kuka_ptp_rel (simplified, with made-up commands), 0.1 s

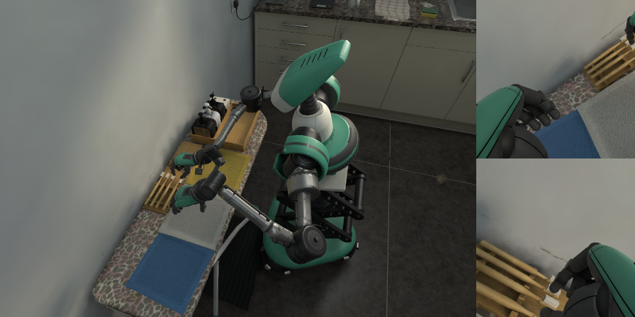R joints 99 -13 -96 69 -152 72 -82, 592 242 842, 34 18 -93, 94 0 34, 10, tips 15 29 124, 15 64 126, 7 44 74, -10 40 65, -21 39 59. L joints 122 109 -75 118 94 -83 10, 401 464 1016, 1 0 -100, -100 0 -1, 59, tips 15 -10 124, 21 -84 125, 4 -84 125, -12 -84 122, -28 -86 109. Torso joints 148. Base. Camera 48 923 1903, 23 -61 -76, -95 -30 -5

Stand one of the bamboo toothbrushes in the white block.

R: PTP_REL {A1 -0.40, A2 0.46, A3 -0.47, A4 0.36, A5 -0.43, A6 -0.29, A7 0.46}
R: GRIP(13.2)
L: GRIP(59.6)
